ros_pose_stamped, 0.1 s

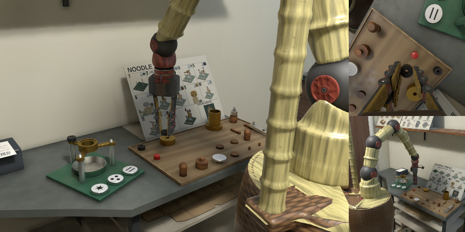R 568 142 919, 0 -1 -100, 62 79 -1, 25. Base. Camera -429 566 1372, 85 -39 -35, -41 -91 1
pose: {position: {x: 0.5685, y: 0.1423, z: 0.9188}, orientation: {x: 0.327, y: 0.945, z: -0.006, w: 0.002}}
gripper: {position: 0.0250}
base: {forward: 0.0000, left: 0.0000, turn_left: 0.000}

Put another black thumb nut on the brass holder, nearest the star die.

pose: {position: {x: 0.5548, y: 0.2102, z: 0.9280}, orientation: {x: 0.273, y: 0.962, z: -0.003, w: 0.001}}
gripper: {position: 0.0000}
